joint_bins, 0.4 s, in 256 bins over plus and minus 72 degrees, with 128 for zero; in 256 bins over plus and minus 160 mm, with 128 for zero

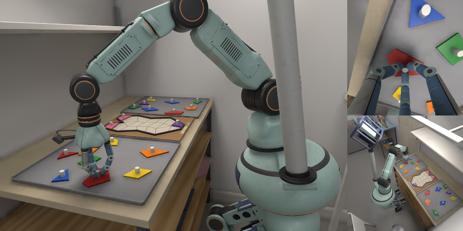R joints -35 30 89 -8 52 129, 433 308 30, 0 1 -100, -1 -100 -1, 11, tips 0 -14 147, 11 7 148, -12 7 147. Torso joints 154. Base. Camera 22 818 404, 29 -90 -33, -95 -30 -4

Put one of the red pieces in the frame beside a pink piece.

127 124 126 128 134 128 0 128 135 125 119 123 122 135 124 123 128 128 128 128
